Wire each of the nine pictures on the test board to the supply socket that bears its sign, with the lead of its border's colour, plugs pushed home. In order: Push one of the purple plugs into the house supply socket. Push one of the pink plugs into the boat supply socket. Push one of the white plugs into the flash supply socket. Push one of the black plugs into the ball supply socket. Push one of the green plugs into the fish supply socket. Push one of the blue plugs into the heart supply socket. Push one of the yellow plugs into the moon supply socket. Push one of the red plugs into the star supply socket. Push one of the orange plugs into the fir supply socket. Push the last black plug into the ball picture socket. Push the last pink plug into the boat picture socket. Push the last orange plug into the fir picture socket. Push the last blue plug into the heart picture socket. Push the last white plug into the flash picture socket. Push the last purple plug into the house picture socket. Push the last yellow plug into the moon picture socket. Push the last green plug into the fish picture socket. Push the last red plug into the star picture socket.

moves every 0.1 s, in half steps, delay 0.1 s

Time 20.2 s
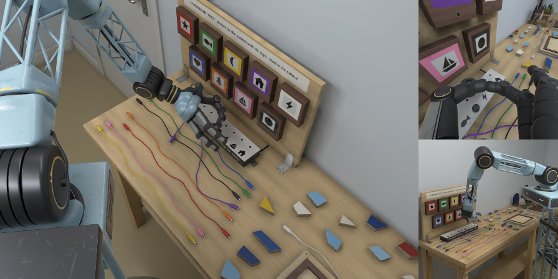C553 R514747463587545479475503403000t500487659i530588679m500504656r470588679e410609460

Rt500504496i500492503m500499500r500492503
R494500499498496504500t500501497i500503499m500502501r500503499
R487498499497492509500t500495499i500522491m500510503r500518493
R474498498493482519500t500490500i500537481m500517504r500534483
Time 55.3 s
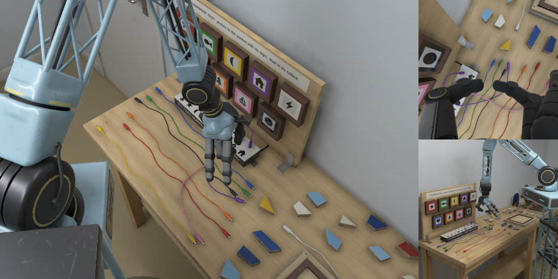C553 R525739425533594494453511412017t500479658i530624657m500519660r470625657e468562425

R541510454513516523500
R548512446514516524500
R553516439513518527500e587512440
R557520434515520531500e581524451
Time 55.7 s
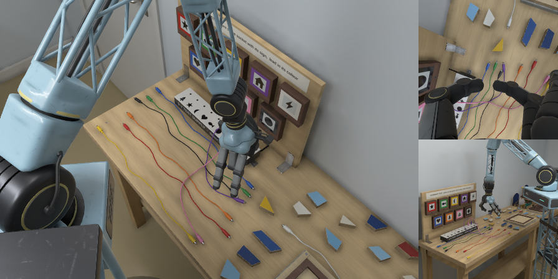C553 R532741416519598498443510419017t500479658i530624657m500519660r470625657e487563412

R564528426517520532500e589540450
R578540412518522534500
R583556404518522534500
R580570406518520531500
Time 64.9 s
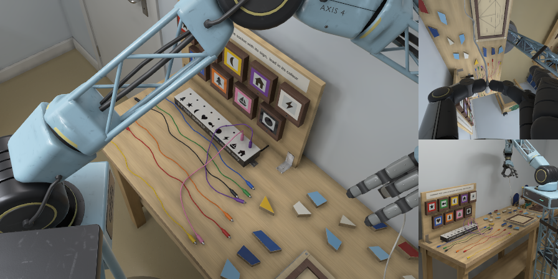C553 R592662353456589509424468444004t500484658i530595676m500511661r470594676e516566374

R497424502498500504500
R497430502499500506500
R495436503
R492442506498500504500e487480492
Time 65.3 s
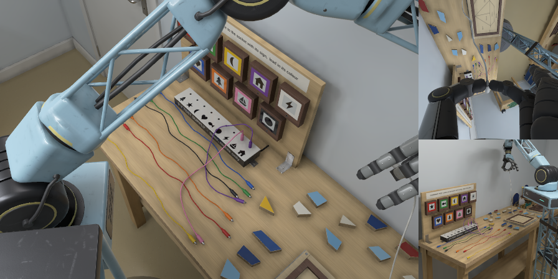C553 R592649353454588508424466444004t500484658i530595676m500511661r470594676e513562373

R488442508
R482444512
R472448519499500503500t500519486i500499500m500472479r500500501
R453448531t500516489i500496502m500476484r500497502
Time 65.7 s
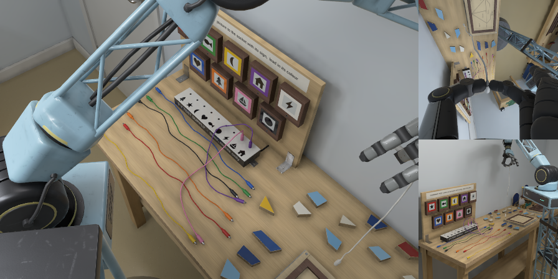C553 R588638356453588507425465444004t500484659i530594676m500511661r470595676e508556373

R437452542t500513491i500493503m500481488r500493503
R417458555t500511492i500496502m500484490r500495502
R405470563t500513491i500501500m500481488r500500499
R401482568t500515489i500503499m500478485r500503499
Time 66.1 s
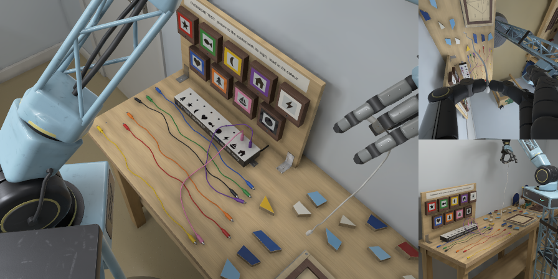C553 R572630366453588507425465444004t500484658i530590678m500511661r470589678e493544378

R399492569t500517488i500503498m500475483r500504499
R398498570t500519486i500503499m500472480r500503499
R397500568t500520485i500502499m500470477
R397502568
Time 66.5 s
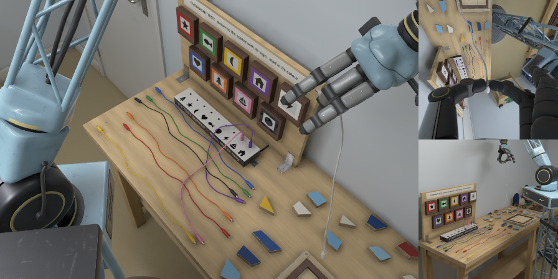C553 R551629380453588507425464444004t500484658i530594677m500511661r470593677e474533381

R398502570
R398502570r500501500
R398500570
R397500568
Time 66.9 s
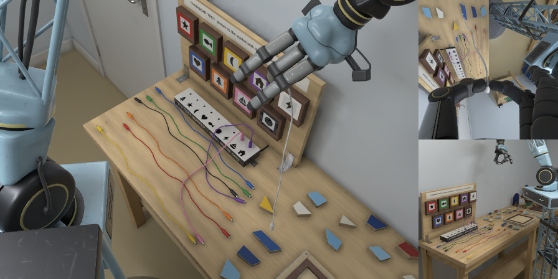C553 R528630396453588507425464444004t500484658i530594677m500511661r470595676e456525377

R397502568
R397502568
R398502570
R398502570
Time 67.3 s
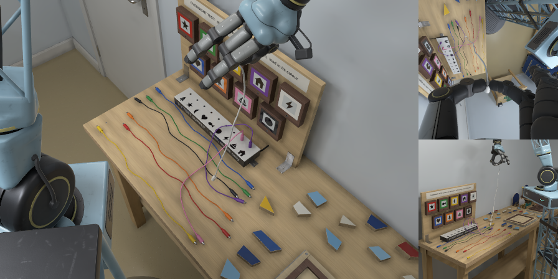C553 R509630408453588507425464444004t500484658i530594677m500511661r470595677e443519370

R398502570501500502500
R398500570
R398500570
R398502570
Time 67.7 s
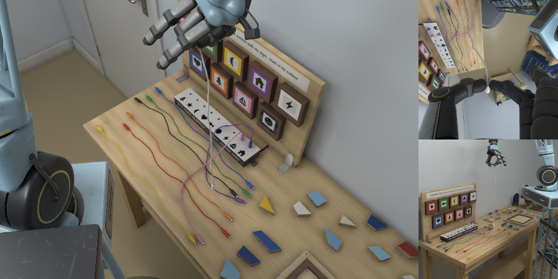C553 R488631423453588506425464444004t500484658i530594677m500511661r470595677e434516363

R397502568
R398502570
R398502570
R398502570
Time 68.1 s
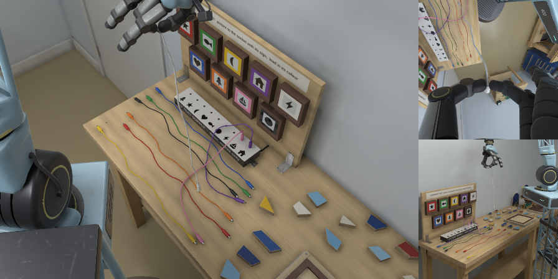C553 R467631437453588506425464444004t500484658i530594677m500511661r470595677e429515359

R398502570
R401502568
R409506562
R430516546
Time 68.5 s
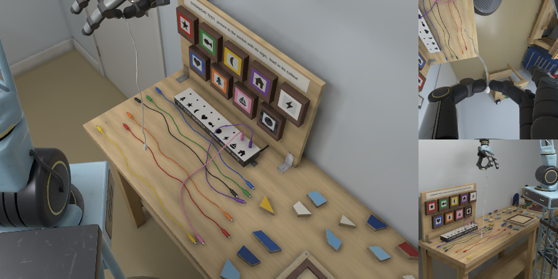C553 R444633451453588506425464444004t500484658i530594677m500511661r470595677e426515360

R457526529503500501500
R487540506
R511548488503500501500
R525556476t500517487i500499500m500474481r500498500
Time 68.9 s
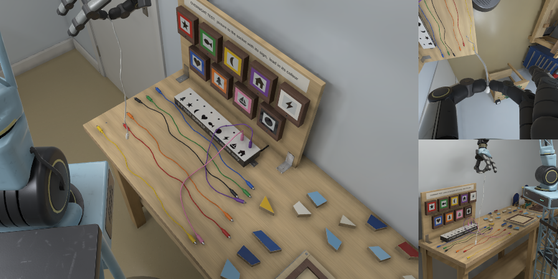C553 R442641452453588507425465444004t500484658i530594677m500511661r470594677e425515364

R528556474503500498500t500514490i500497501m500478486r500496501
R527552475t500513491m500481488
R524544479i500500501r500500501
R518532483r500501500
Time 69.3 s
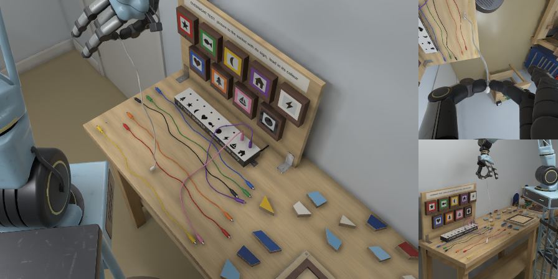C553 R446650448454588508425466443004t500485658i530592677m500512661r470592677e427517368

R511520491t500510494m500485491
R504510495i500500499r500501499
Ri500501499
Rr500502499
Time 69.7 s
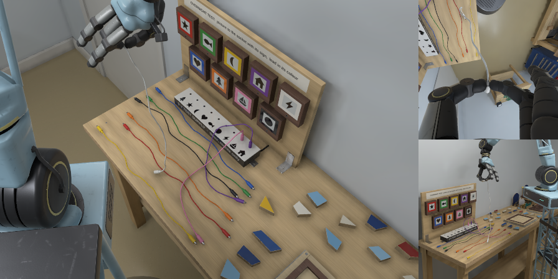C553 R448653446454588508425466443004t500485658i530593677m500512662r470593677e427517370

hold
hold
hold
hold
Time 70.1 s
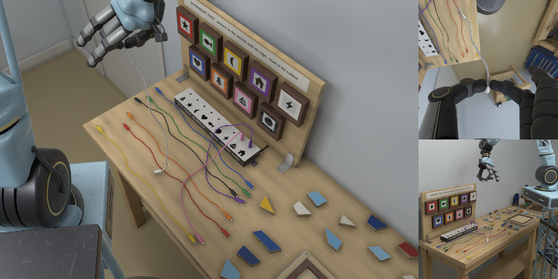C553 R448653446454588508425466443004t500485658i530593677m500512662r470594676e427517370

hold
hold
hold
R510508493502504496500t500509494m500484490
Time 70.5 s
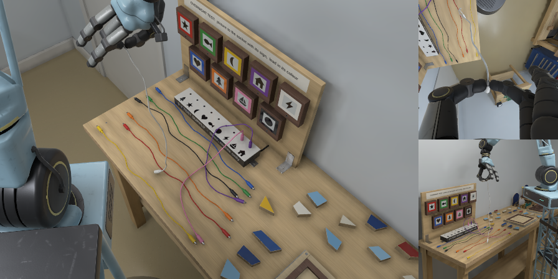C553 R448653446454588508425466443004t500485658i530593677m500512662r470594676e427517370

R521520484504508495500
R537540468509514492500
R553556457510518486500
R567572446513522480500t500510493i500501499m500482488
